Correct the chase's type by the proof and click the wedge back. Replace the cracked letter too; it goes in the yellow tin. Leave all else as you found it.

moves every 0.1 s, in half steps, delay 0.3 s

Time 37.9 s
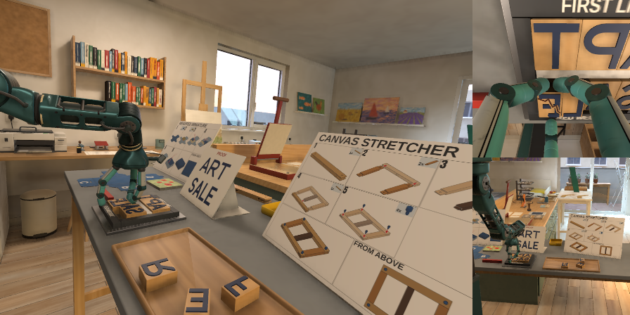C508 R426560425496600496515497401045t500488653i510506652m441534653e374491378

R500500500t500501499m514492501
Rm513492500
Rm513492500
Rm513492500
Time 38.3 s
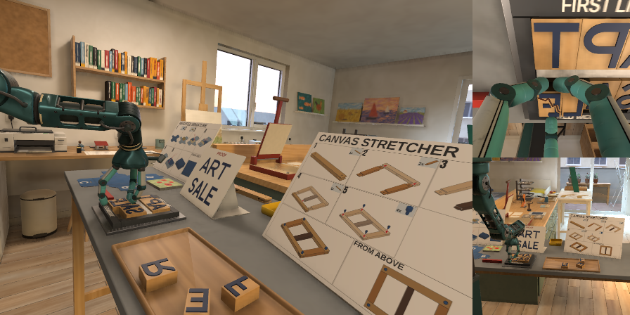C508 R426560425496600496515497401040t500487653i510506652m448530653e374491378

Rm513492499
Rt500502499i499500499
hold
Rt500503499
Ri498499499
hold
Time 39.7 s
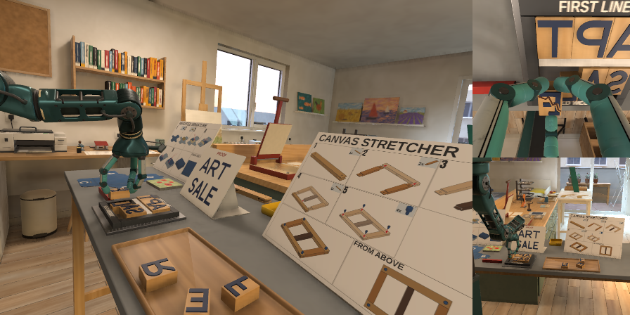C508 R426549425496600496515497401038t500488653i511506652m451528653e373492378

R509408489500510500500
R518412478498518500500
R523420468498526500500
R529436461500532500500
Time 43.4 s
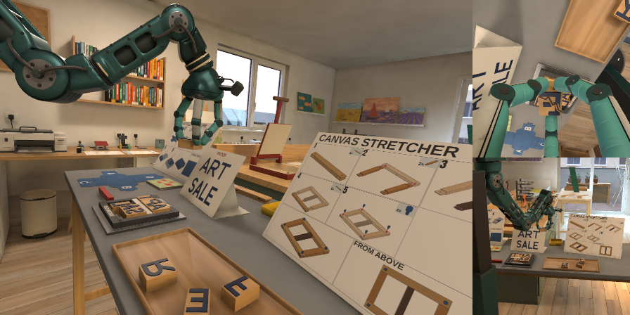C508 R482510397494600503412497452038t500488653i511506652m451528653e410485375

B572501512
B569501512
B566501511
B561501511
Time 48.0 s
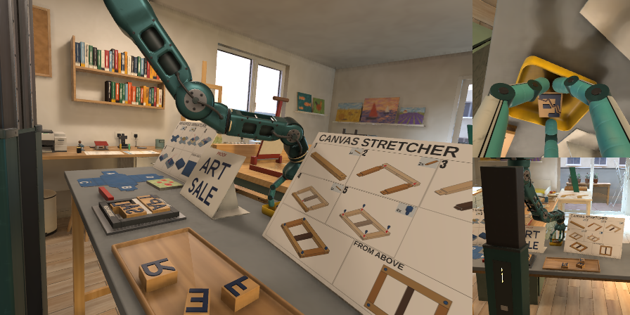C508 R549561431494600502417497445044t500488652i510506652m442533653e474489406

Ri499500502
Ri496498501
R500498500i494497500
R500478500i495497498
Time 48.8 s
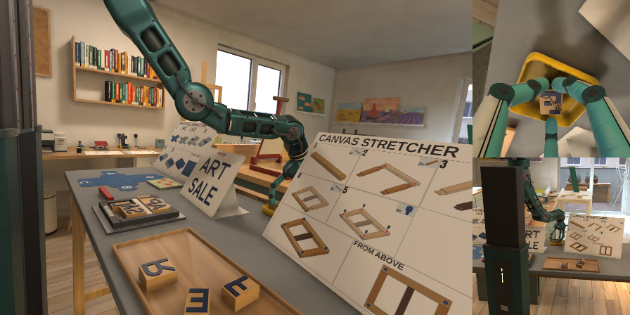C508 R548558431494600502417497445041t500488652i508505653m444532653e473489406

R496410504500500500500
R493408511498500498500
R489406515498500496500m499501499
R488402519498500496500
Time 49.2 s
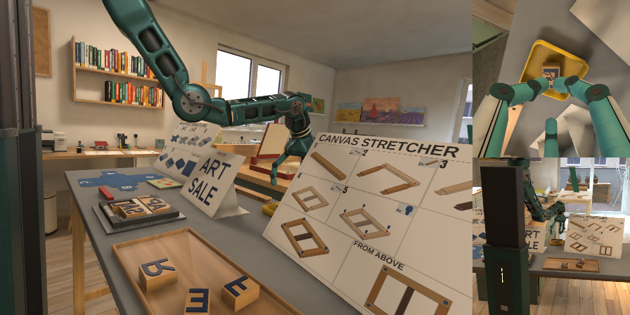C508 R548541431495600503417497445043t500488652i510506652m443533653e472490406

R486406519498500496500
R488422517498500496500
R491444513498500498500
R497470506
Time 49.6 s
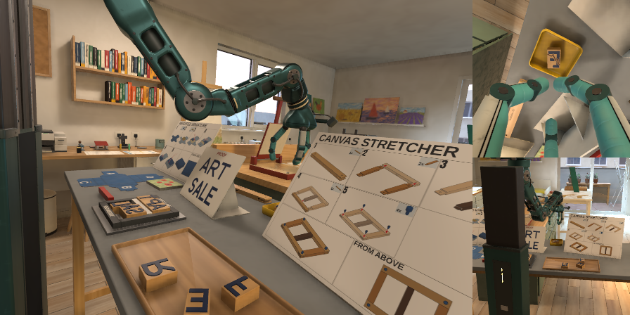C508 R546521435498600501417499445044t500488652i511506652m442533652e473489408

hold
hold
R498500500
hold
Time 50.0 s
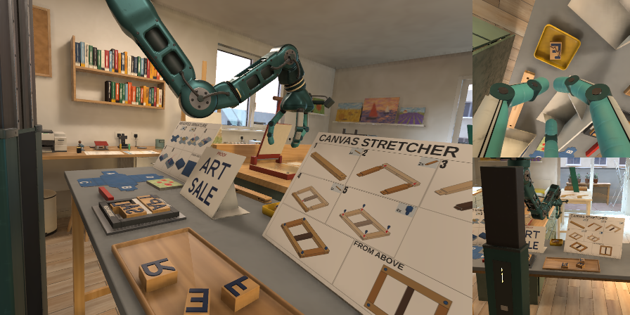C508 R544511437500600500417500445045t500488652i511506652m442534652e475487411

R500500500
B499500499
B494500494
B483500485
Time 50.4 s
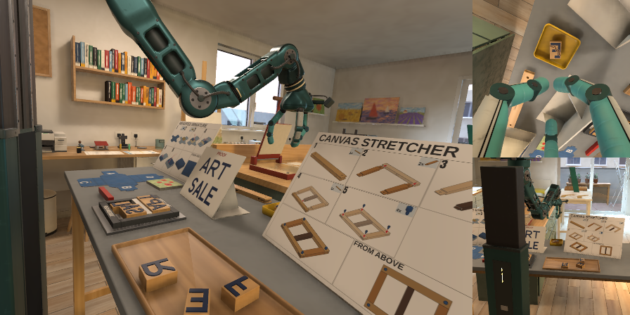C508 R544511437500600500417500445045t500488652i511506652m442534652e475487411

B470501474
B458501465
R489492491 B448502457
B440503450
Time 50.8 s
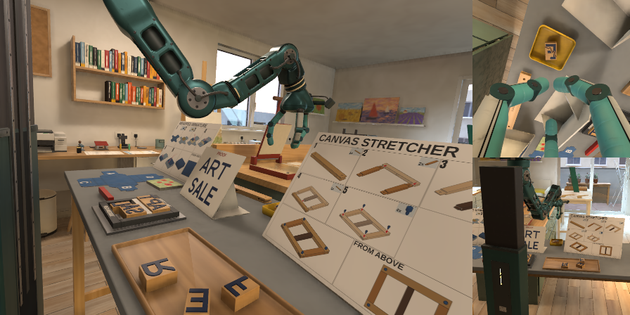C508 R543512432499600500415499447045t500488652i511506652m442534652e473487408

B435503445
R500500500 B432503444
B432503444
B436503445
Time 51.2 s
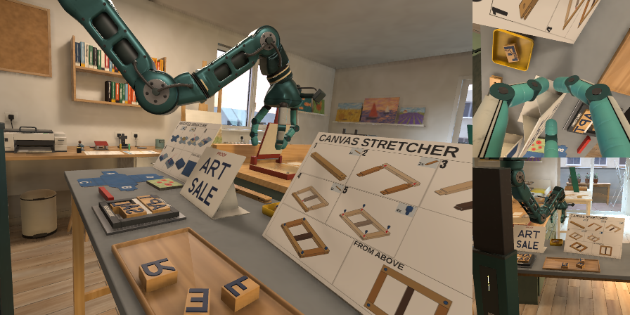C508 R526511404500600500409500459045t500488652i511506652m442534652e456487392

R500500502 B441503450
B448502456
B457502465
R504502504 B470501475
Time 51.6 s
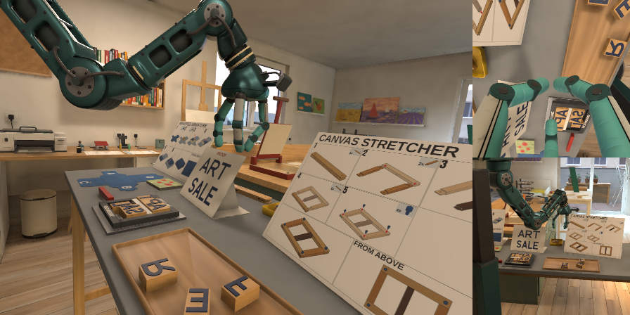C508 R501510375500600500404500474045t500488652i511506652m442534652e431487374

B482501486
R507504505
hold
hold
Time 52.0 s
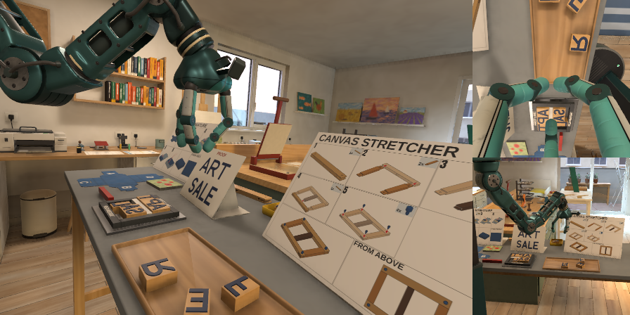C508 R484510360500600500401500483045t500488652i511506652m442534652e412487365

R502502500
hold
hold
hold
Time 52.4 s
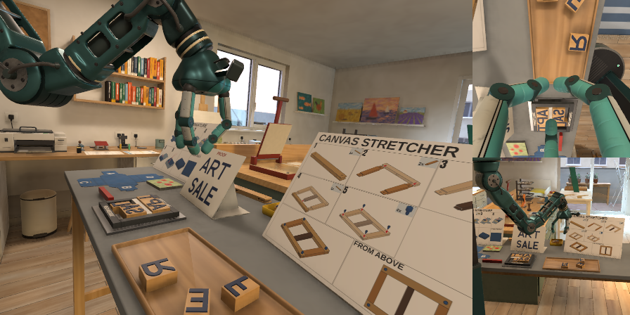C508 R485511361500600500401500483045t500488652i511506652m442534652e410487364

hold
hold
R505512487500494500500
R506524473500486500500
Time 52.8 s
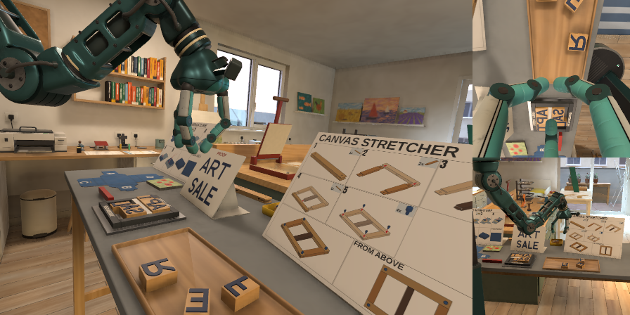C508 R484511360500600500401500483045t500488652i511506652m442534652e410487364

R510540455500478500500
R515554442500472500500
R518564434500468500500
R520566432500466498500
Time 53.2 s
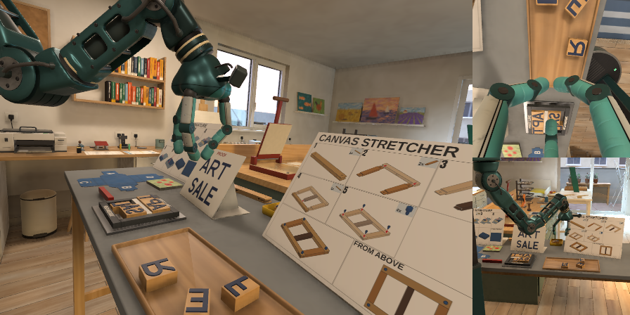C508 R485514357500600500403500477045t500488652i511506652m442534652e410487363

R518560436500468498500
R515554444500470498500
R510538459500478498500
R506524473500486498500
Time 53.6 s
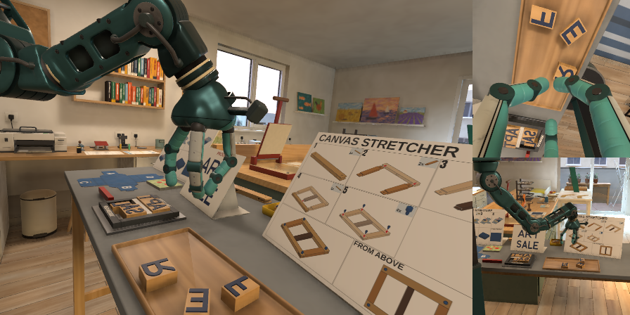C508 R489527343499600500411499455045t500488652i511506652m442534652e411485355

R503510488
R502502496500498500500
R500500500
hold
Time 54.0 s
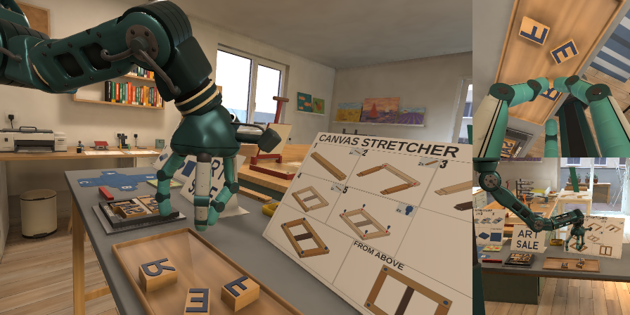C508 R491535336500600500418500443045t500488652i511506652m442534652e414480349

hold
R500510500e500512500
R500526500e500528500
R500542500e500542500
R500550500e500546500
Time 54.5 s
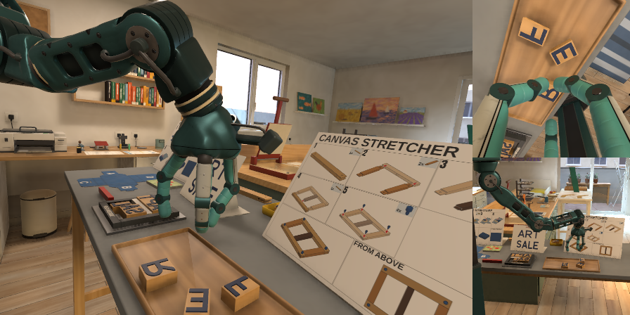C508 R491535336500600500418500443045t500488652i511506652m442534652e415480349

R500552500e498546500
R500542500e500544500
R500526500e500536500
R500510500
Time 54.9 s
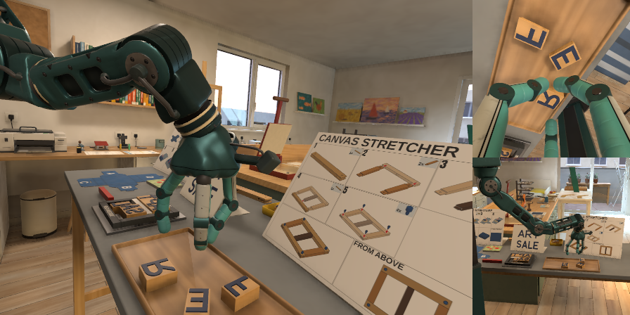C508 R491543335500600500418500443045t500488652i511506652m442534652e415487349

hold
hold
hold
hold
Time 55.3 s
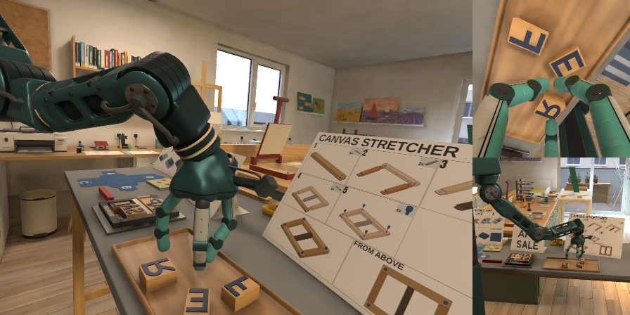C508 R491549335500600500418500443045t500488652i511506652m442534652e415494349

Ri506503499m513492501
hold
Ri510506503m508495502
Ri513507505m506497503
Ri513508504m506497502
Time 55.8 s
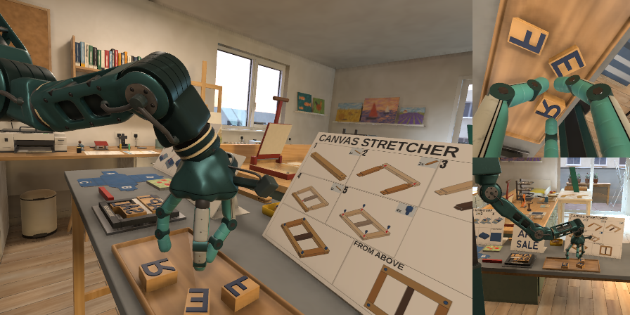C508 R491549335500600500418500443042t500488652i512507652m447531653e415494349

Ri511506502m508496502
Ri509505500m509495501
Ri510505500m509495501
Ri510506500m509495500
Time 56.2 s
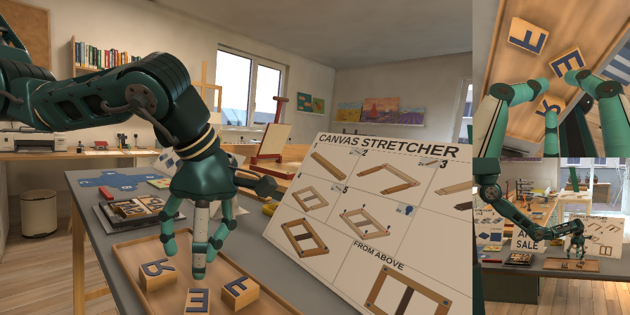C508 R491549335500600500418500443046t500488652i526515656m456525655e415494349

Ri510506500m509495500
Ri510506499m510494499
Ri510506499m509495499
Ri510506498m509495499
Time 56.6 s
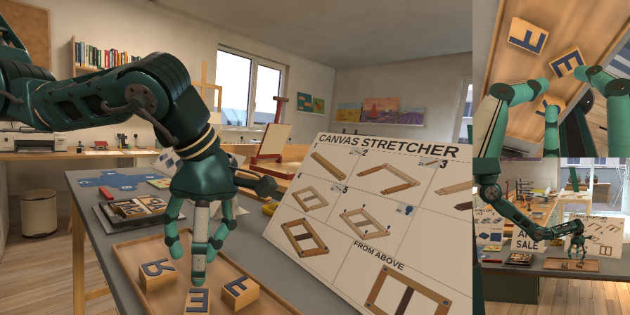C508 R491549335500600500418500443046t500488652i537521656m466520656e415494349

Ri510506498m509495499
Ri510506498m509495499
Ri509505498m509495498
Rm509495498
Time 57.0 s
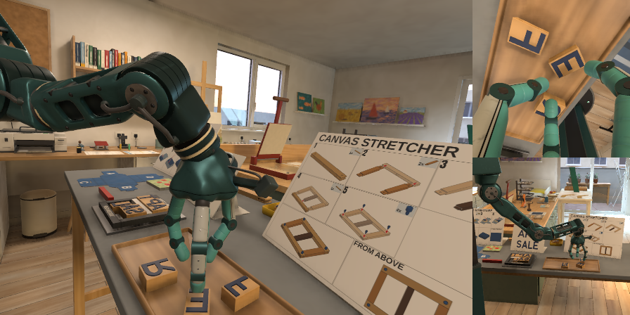C508 R491549335500600500418500443047t500488652i548528655m476514655e415494349

R500502500m507496498
R500514498
R500530498
R500538498500502500500
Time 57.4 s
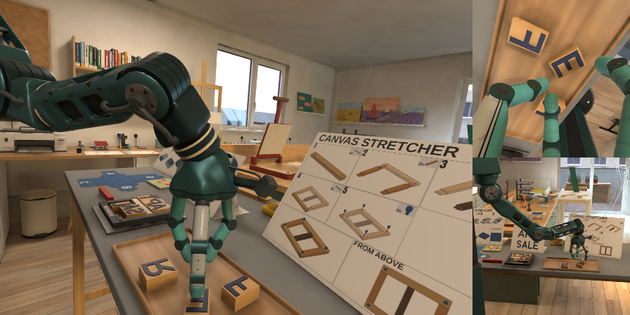C508 R491549335500600500418500443046t500488652i558533653m486508653e415494349

R502538498
R502534500
R500530500
R498520500
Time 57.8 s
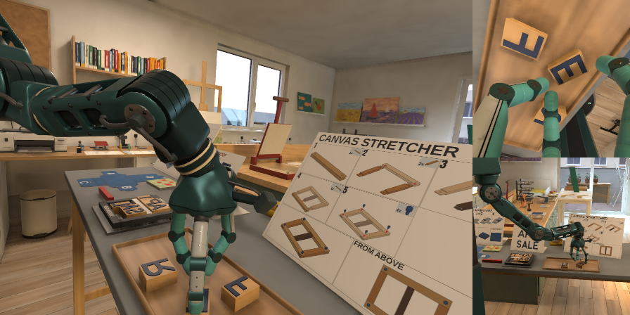C508 R491555335500600500417500444045t500488652i558534653m489506653e415494349

hold
R500500500
hold
hold
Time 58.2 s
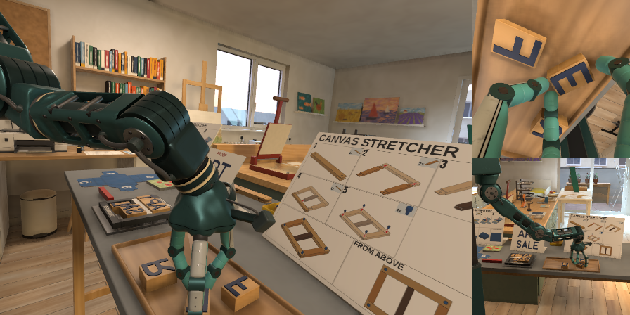C508 R491560335500600500417500444045t500488652i558534653m489506653e415493349

hold
Ri486492501
hold
Ri486492501
Ri488493500
Rt500501501i487492500
hold
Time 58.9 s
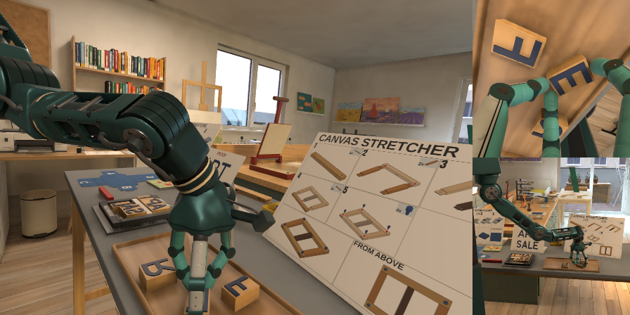C508 R491560335500600500417500444039t500488652i550529653m489506653e415493349

Rt500502501m502499499
Ri488493499
Rt500503499m503498499
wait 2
R500498500
R500486500e500486500
R500470500e500470500
R500454500e498460502
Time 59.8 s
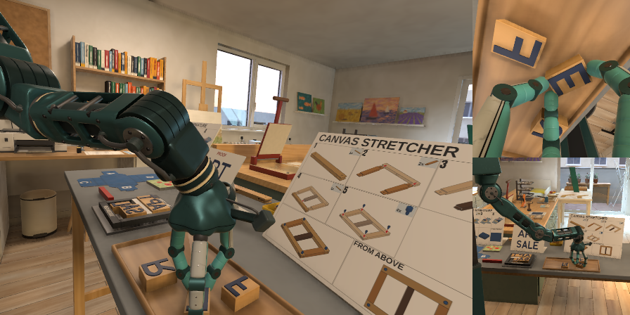C508 R491560335500600500417500444037t500488654i549528654m489506653e415493349

R500448500e498460502
R500452500e498460502
R500458500e500460500
R500462500e500460500
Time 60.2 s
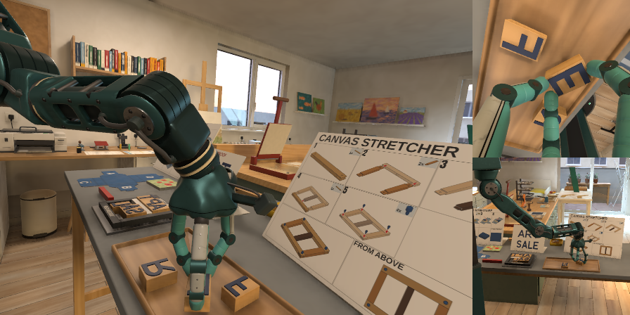C508 R491553335500600500417500444037t500488654i549528654m489506653e415489349

R500460500e500460500
R500462500e498460502
R498462500e498460502
R498460502e498458502
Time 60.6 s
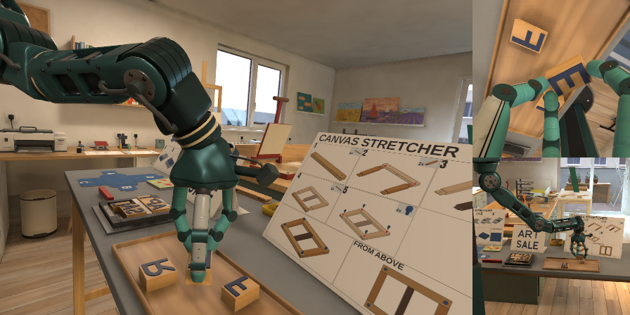C508 R491544335500600500417500444037t500488654i549528654m489506653e415480349

R500460500e500456500
R500468500e502456500
R500484500e502470500
hold
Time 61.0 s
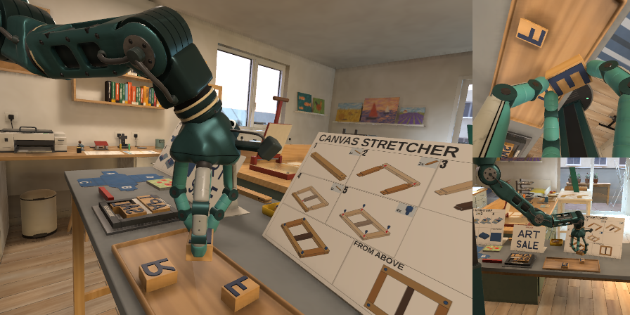C508 R491536335500600500417500444037t500488654i549528654m489506653e415472349

hold
hold
hold
R498498502500494500500
